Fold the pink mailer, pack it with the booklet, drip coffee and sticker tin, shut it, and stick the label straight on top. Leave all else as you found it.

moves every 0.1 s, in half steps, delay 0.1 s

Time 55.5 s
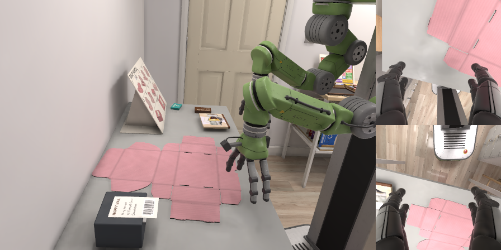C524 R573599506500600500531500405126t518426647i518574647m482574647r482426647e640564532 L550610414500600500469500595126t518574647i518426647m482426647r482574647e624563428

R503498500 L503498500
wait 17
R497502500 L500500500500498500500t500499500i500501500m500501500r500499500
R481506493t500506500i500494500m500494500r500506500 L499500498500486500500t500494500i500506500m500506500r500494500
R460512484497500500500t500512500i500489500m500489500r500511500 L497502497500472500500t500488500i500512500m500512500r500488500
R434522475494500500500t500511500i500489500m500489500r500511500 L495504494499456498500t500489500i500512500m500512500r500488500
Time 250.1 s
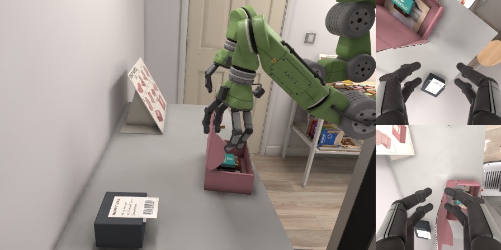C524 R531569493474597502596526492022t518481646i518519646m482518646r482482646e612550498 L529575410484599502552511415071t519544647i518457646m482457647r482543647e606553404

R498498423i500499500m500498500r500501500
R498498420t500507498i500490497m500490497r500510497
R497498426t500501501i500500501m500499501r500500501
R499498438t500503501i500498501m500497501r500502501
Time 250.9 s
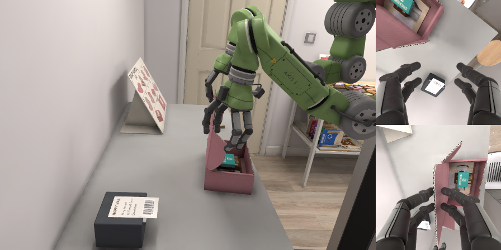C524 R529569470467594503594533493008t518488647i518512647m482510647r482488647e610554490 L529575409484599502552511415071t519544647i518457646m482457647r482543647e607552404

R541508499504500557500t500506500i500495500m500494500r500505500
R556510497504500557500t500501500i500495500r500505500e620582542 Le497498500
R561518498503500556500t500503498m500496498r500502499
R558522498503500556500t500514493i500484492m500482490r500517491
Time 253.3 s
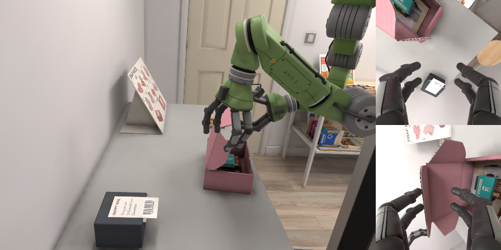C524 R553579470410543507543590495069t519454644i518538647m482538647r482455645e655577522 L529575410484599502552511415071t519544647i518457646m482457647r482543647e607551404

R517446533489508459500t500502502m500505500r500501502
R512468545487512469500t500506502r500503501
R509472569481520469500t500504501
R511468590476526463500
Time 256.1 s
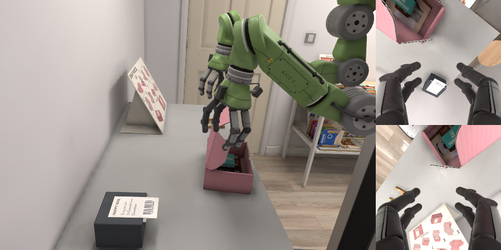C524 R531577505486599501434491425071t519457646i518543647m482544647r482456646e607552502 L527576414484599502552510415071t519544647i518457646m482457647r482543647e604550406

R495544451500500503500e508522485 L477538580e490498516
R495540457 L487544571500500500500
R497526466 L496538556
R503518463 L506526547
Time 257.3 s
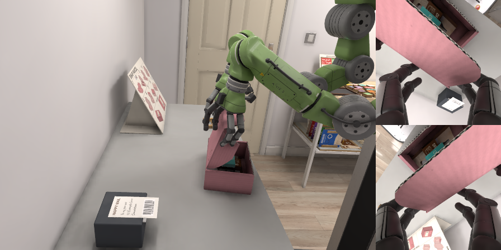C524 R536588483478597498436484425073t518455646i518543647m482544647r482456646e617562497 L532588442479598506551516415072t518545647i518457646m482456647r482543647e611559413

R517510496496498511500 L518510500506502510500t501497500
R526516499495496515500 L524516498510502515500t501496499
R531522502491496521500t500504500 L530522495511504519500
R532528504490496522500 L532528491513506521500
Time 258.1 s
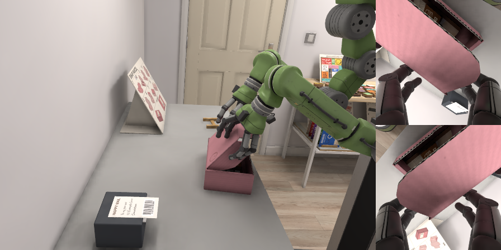C524 R546598483452586485450459424072t518457647i518545646m482544647r482456646e645577502 L542598440455586524536542416071t518543646i518455646m482456647r482543647e637574403

R520532499494490524500 L521532497510510521500i500502500
R513520500495494515500 L513520500507506515500
Ri500498500 L504508499
hold
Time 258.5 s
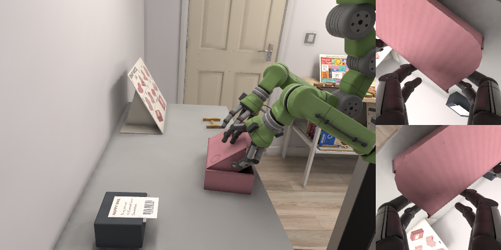C524 R548602482443580479459451423071t519457646i518544646m482544647r482456646e656578503 L545602440448580530527549417071t518543647i518456646m482456647r482543647e647576400

hold
R498498510t500501501i500498501 L500502500
R494490518 Li500502501
R485468516
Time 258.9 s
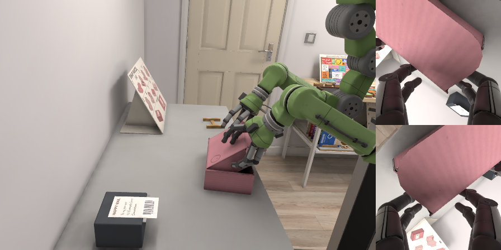C524 R548602484443580479459451423070t519457647i518543647m482544647r482456646e656578502 L544602440448580530527549417071t518543647i518456647m482456647r482543647e647576400

R476450512503500500500t499503500i500497500m500497500r500503501 Li500503500
R484454506513492494500t499508500i500492500m500492500r500509501 Li500503500
R497466503528482487500t500511499i500489499m500488499r500512500 Lt501499500
R504464499547470481500t500501500i500498500m500498500r500502500 Li500503500
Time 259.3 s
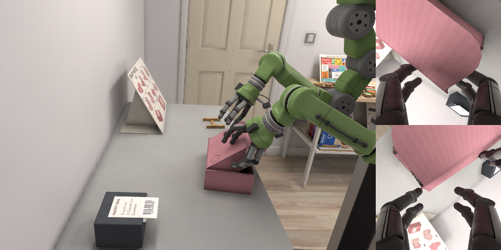C524 R545593486448584484463461416055t518465647i518536647m482537647r482463647e645576502 L544602440448580530527549417071t518543647i518456647m482456647r482543647e647576400

R510458494559458476500t500508498i500487498m500488498r500512498
R515460484555446482500t500502500i500497500m500498500r500502500
R520468477549436490500t500505499i500493499m500493499r500507499
R522476473543428495500t500514497i500481495m500481496r500520495e506460500 Lt500500499i500503500e500502500
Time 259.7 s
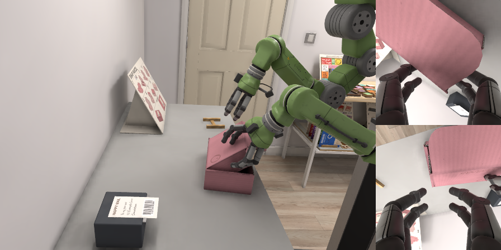C524 R548585484461592503497502400044t518470646i518529646m482530646r482469646e636567500 L544603440448580530527549417071t519543647i518456647m482456647r482543647e647576400

R524482469537422497500t500500501i500501500m500500501r500501500
R527486467533420498500 Lt499500500
R527488464533420498500r500490503 Lt499499500
R527494458533420498500t500497500r500495501e508494503
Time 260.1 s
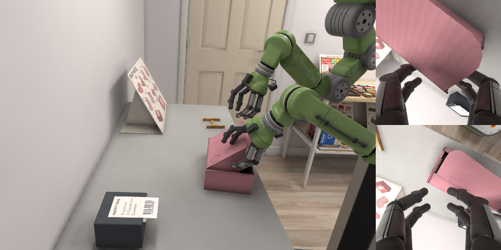C524 R553582477461592505553526419042t518470647i518528646m482529647r482472646e639561501 L544603440448580530527549417072t518544646i518456647m482456647r482543647e647576400

R529504454533420498500e505504503 Li500504500
R531508450533422498500e504504505
R530510448533426498500e503502503
R523510459526440499500e498504501 Li500504499
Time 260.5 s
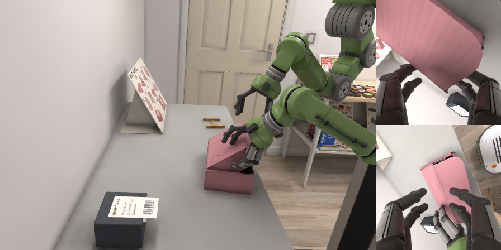C524 R559583466460591505587540470044t518469646i518530646m482530647r482470647e640561502 L544603440448580530527549417072t518544646i518456647m482456647r482543647e647577400

R516510473518456500500e501508502 Lt500498501e502496499
R507526486508476501500e505512506
R496542495503494503500 L500498500
R496538501 L498496491t501498500
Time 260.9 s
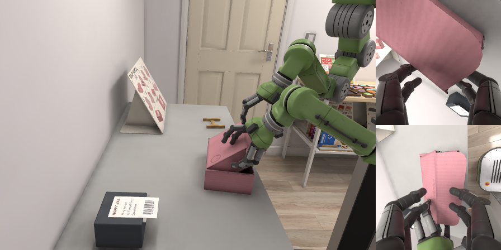C524 R560589462458591505590542492045t518469646i518530646m482530647r482470647e641564503 L544603440448580530527549417071t518544647i518457646m482456647r482543647e647577400

R498522501498500501500 L493488485
L483468486
R500504500 L472452492497502500500t500500499i500499501
L462462496485512495500t500501500i500497501
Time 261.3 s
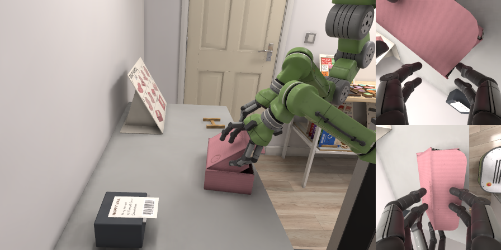C524 R560592462458591504590542492045t518469646i518530646m482529647r482470647e641566503 L541597437448580530527549417067t519542647i518460646m482456647r482543647e642576401

Rm500502500 L452484499468528488500
L433498502452544483500
L421504507443560486500
L422512519452576496500
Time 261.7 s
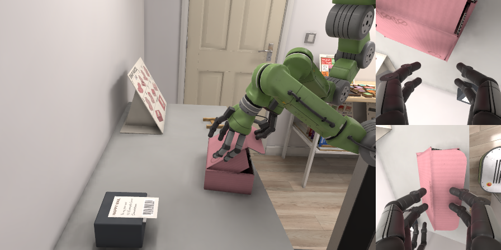C524 R560592462458591504590542492045t518469646i518530646m482530646r482470647e641566503 L527596437463592516501517401070t519543647i518457647m482456647r482543647e618568408

L432522532465586506500e429470524
L436528536474592512500e445480518
L439530539477594517500e446484517
L443538541480594517500e448488516
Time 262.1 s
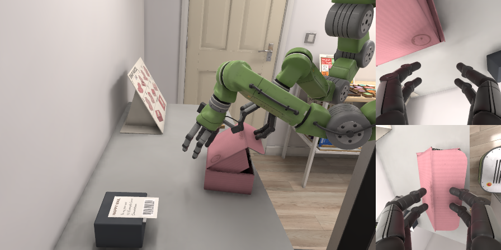C524 R560592462458591504590542492045t518469646i518530646m482531646r482470647e642565504 L512602445468593518438494422070t519543647i518457647m482456647r482543647e604563413

L448548544480594517500e451488516
L459562548480594517500
L471572549482592516500
L483564541486576515500
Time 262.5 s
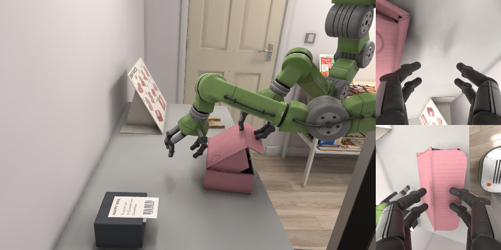C524 R560592462458591504590542492045t518469646i518530646m482531646r482470647e642566504 L503614455474594524404478482070t519543647i518457647m482456647r482543647e593560417

Rm500500501 L490552532489554512500
R503500500 L504546520495530507500
L519544510
L527530504
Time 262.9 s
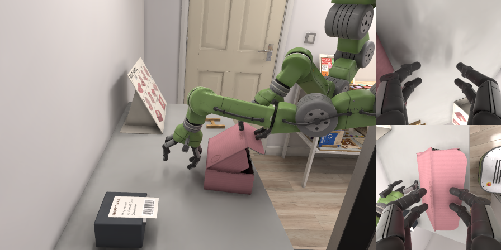C524 R560592462458591504590542492045t518469646i518530646m482531647r482470647e642566504 L503625460477594526404473509070t519543647i518457647m482456647r482543647e591561419

L528514499
hold
L507502499
Rm500501500
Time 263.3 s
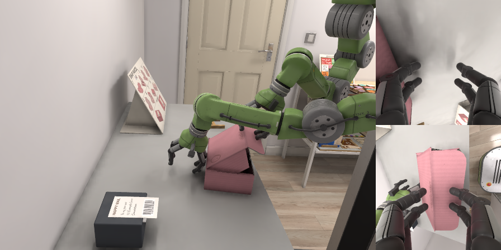C524 R560592462458591504590542492045t518469646i518530646m482530647r482470647e642566504 L506627460476593526404473509070t519543647i518457647m482457647r482543647e594563418

hold
R500502500
R498512501500500503500
R496522501501500504500
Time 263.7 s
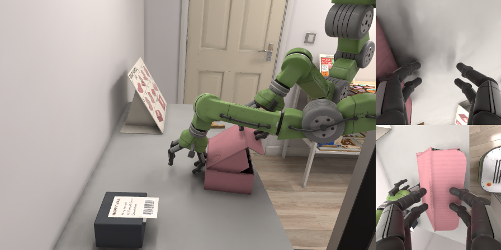C524 R559593462457590504590543492045t518469646i518530646m482530647r482470647e642566504 L506627460476593526404473508070t519543647i518457647m482457647r482543647e594563418

R490526501501500507500
R487526500501500510500m500501500
R486522502500500513500 Lm500499499
R487520500502500514500
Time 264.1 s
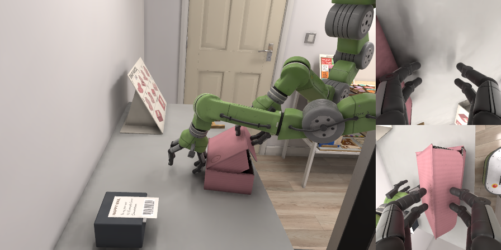C524 R557598463452588505587548492045t518469646i518531646m482531647r482470647e643569505 L506627460476593526404473508070t519543647i518457647m482457647r482543647e594563418

R490518501501500517500i500500501
R492516499501500517500m500499500
R497520500500500513500
R502522499 Lm500497500
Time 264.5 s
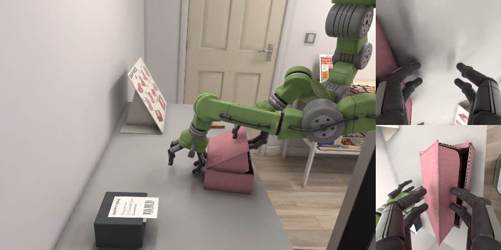C524 R555602463444582506582557492046t518469646i518531647m482531647r482470647e646572508 L506627460476593526404473508070t519543647i518457647m482458646r482543647e594563418

R504520499i500499500
R506516500i500498500m500498500
R508516501500500500500 Lm500497500
R510516499500500497500
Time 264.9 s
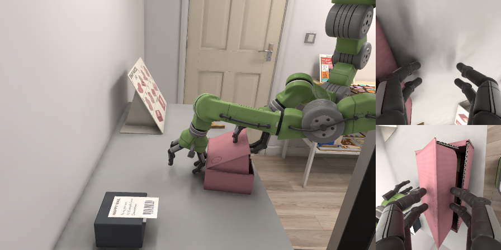C524 R556606463443582506582557492045t518469646i518531647m482531646r482469647e647573509 L506627460476593526404473508070t519543647i518457647m482457647r482543647e594563418

R512516498499500493500
R512516498499500490500t500499500i500500501m500501500r500499500
R509510498498500486500
R504504499497500479500t500498500i500501500m500501500r500499500 L502494499
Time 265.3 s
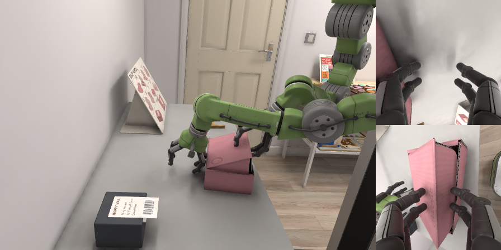C524 R558609462449586505585551492050t518467647i518533648m482533647r482466647e647573508 L506627460476593526404473509070t519543647i518457647m482457647r482543647e594563418

R507506499499500464500m500501500r500499500 L491480492
R510510499497500453500t500497500i500503499m500503500r500497500 L481458484
R512512498497500450500t500497500i500503499m500503500 L484430472498500501500m500500499
R510512499498500454500r500499500 L490416464498498501500m500501500
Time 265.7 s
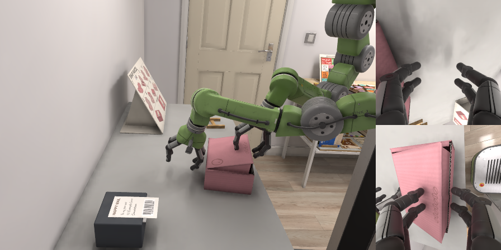C524 R560611462477597503597523491055t518464646i518534647m482534647r482462646e638569501 L503618457476593526404473508070t519543647i518457647m482455646r482543647e592561417

R507506499497500471500e469486482 L496442474e498500491
R504502499t500501500m500501500r500503500 L502478490
hold
Rt500499500i500502500m500502500r500503500 L501496502
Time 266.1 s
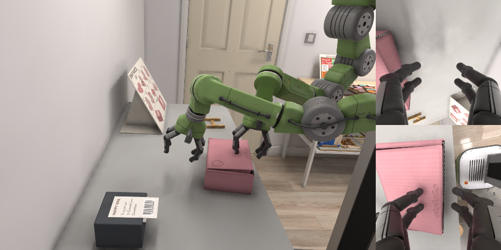C524 R561612462489599501599511491056t518463646i518536646m482535647r482461646e634568498 L503611454475593526404472508070t519543647i518457647m482456646r482543647e592561416

R503504500501500492500m500503500 L508478485498498501500
R506512500500500482500i500502500m500502500 L519446460495494504500
R506516500500500482500 L535440436494492505500
R504514499 L554458422493490504500
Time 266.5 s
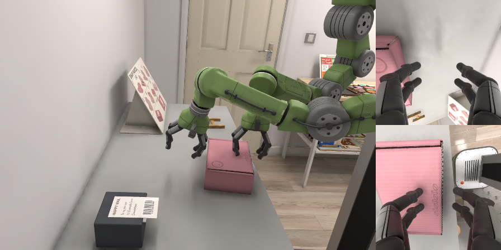C524 R562613462498600500600502491059t518462646i518537646m482538647r482461646e630566497 L506602446472593522405470505070t519543647i518457647m482456646r482543647e597561413

R507516499r500503501 L566476414493490501500
L572484412493490501500
R507502499r500504502 L571488411493490501500
R504484499 L571488411491490502500
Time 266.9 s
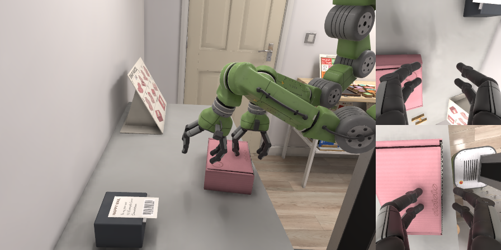C524 R562613462498600500600502490060t518462646i518537646m482538647r482459646e630566497 L521598427468593516405468499070t519543647i518457647m482456646r482543647e613565406

R502454499 L571486411491490502500
R502420499r500502500 L574484411491490502500
R504428499r500499499 L577484411491490502500
R503466500 L575486412491490502500
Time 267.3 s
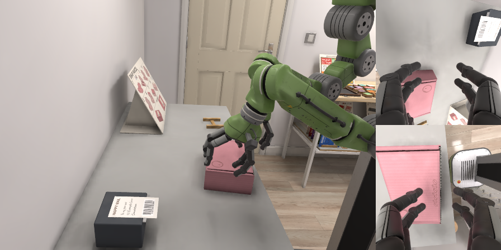C524 R562600462499600500600501491060t518462646i518538646m482538647r482464647e628559496 L536595407464593509407464494070t519543647i518457647m482456646r482543647e629566402

R501492502 L563488423493492501500
Rr500499500 L547492441494494500500
L530496464
L514498485497498500500
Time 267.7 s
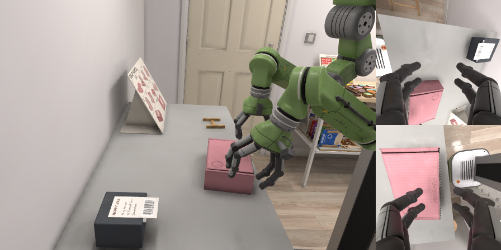C524 R562599462500600501600500491060t518462646i518538646m482538647r482463647e628559496 L545592395462592504408463491070t519543647i518457647m482456646r482543647e638566402

L503500500500500500500
hold
hold
L503500497
hold
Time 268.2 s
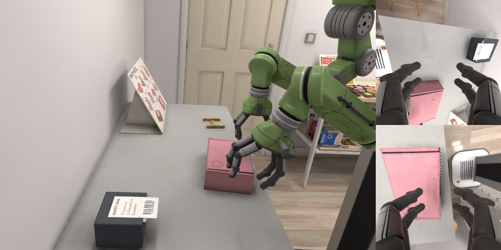C524 R562599462500600501600500491060t518462646i518538646m482538647r482462647e628559496 L545593395462592504408463492070t519543647i518457647m482456646r482543647e638566402

L502498499500498500500
L494492500500486497500
L484484503502472493500
L472476508504456489500
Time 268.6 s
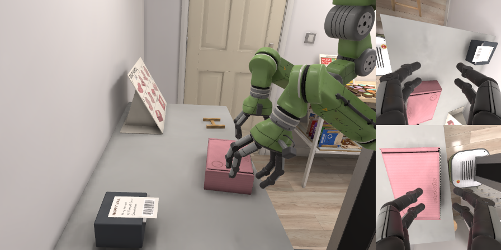C524 R562599462500600501600500491060t518462646i518538646m482538647r482462647e628559496 L544591395464593501408465482070t519543647i518457647m482456646r482543647e635565402

L464468510504442486500
L459464511504436483500
L458462512504434483500
L458462509505434485500
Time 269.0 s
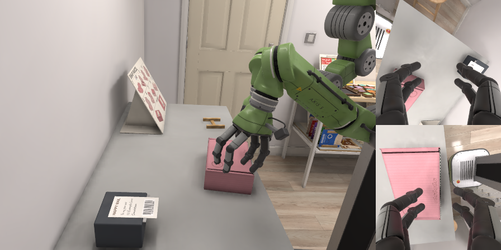C524 R562599462500600501600500491060t518462646i518538646m482538647r482462647e628559496 L535584397478597491423477441070t519543647i518457647m482456646r482543647e618558402

L460464508510436487500
L460464508514436488500
L460464508513436491500
L461464507513436491500
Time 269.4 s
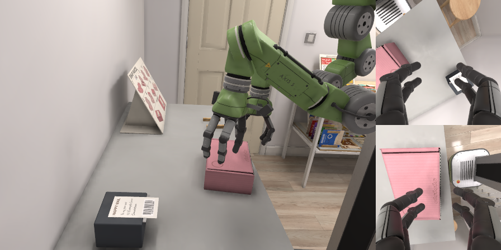C524 R562599462500600501600500491060t518462646i518538646m482538647r482462647e628559496 L526577399492599491459489409070t519543647i518457647m482456646r482543647e601546403

L462464508515436493500
L468470506513448494500
L479478503509462495500
L491488502504480499500
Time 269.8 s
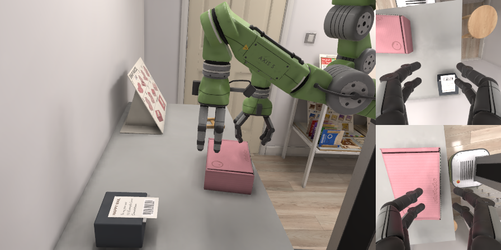C524 R562600462500600501600500491060t518462646i518538646m482538647r482462647e628559496 L519571400501600499497499400070t519543647i518457647m482456646r482543647e591536402

L500494503501494502500
hold
hold
hold
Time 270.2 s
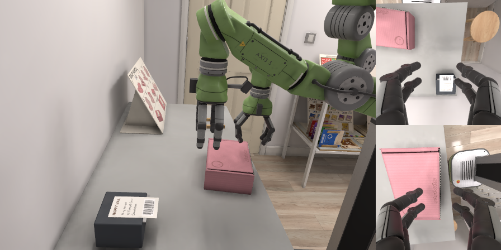C524 R562599462500600501600500491060t518462646i518538646m482538647r482462647e628559496 L519570401500600500500500400070t519543647i518457647m482456646r482543647e591535402

hold
B503500501
B512500504
L500500500 B525501507
B535501510
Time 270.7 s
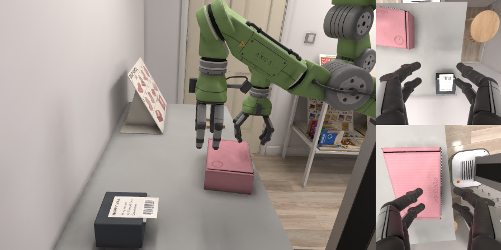C524 R560599461499600501600501492060t518462646i518538646m482538647r482462647e622559495 L517569399500600500501500400070t519543647i518457647m482456646r482543647e585535401

B539501511
B537501511
B528501508
B515501504
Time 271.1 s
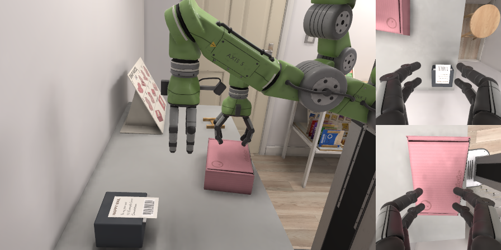C524 R540600457501600501600500495060t518462646i518538646m482538647r482462647e605559493 L499571394501600500504500400070t519543647i518457647m482456646r482543647e571535398

hold
hold
hold
hold
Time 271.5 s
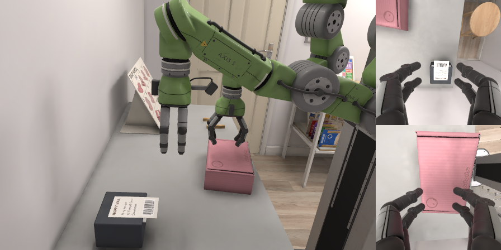C524 R541599456499600501600501495060t518462646i518538646m482538647r482462647e605559493 L500569393500600500504500400070t519543647i518457647m482456646r482543647e571535398

hold
hold
hold
hold
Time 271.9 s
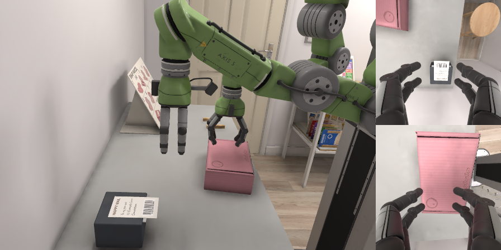C524 R539600456500600501600500495060t518462646i518538646m482538647r482462647e604559493 L498571393501600500504500400070t519543647i518457647m482456646r482543647e570535398

hold
R503498497500500503500m500499500r500501500
R490502479501500510500t500506500i500494500m500494500r500506500
R481504456500498518500t500512500i500488500m500488500r500512500
